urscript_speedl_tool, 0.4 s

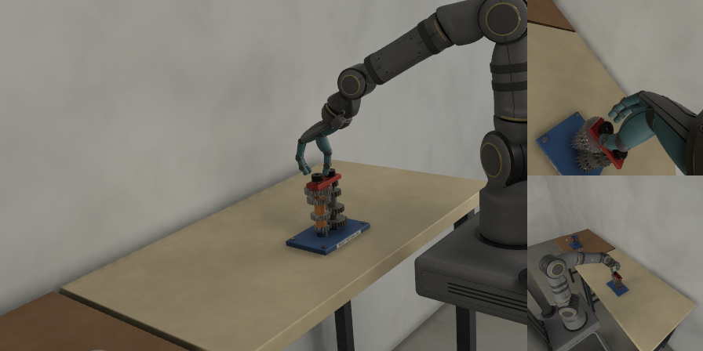R 63 457 1409, 0 100 -1, -84 1 54, 31, tips 13 18 105, 20 61 105, 5 61 106. Base. Camera 624, -3 31 95, 99 11 0

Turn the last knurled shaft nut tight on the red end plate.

speedl(in_tool([0.001, 0.001, 0.000, 0.00, -0.02, -1.78]), a=5)
rq_move(156)
set_thumb([0.000, 0.000, 0.000])
set_index([0.000, 0.000, 0.000])
set_middle([0.000, 0.000, 0.000])
set_base([0.000, 0.000, 0.000])
